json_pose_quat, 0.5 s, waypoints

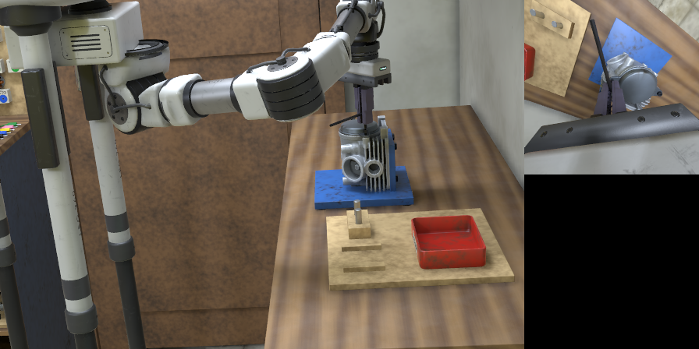R 661 136 179, 0 0 -100, -67 74 0, 4. Base. Camera 628 -1573 657, -10 94 -32, 99 8 -8
{"arm": {"position": [0.661, 0.136, 0.179], "rotation": [0.000, 0.361, -0.933, 0.001], "gripper": 0.004}, "base": [0.000, 0.000, 0.000]}

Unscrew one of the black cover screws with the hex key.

{"arm": {"position": [0.660, 0.139, 0.180], "rotation": [0.000, -0.141, -0.990, 0.001], "gripper": 0.000}}
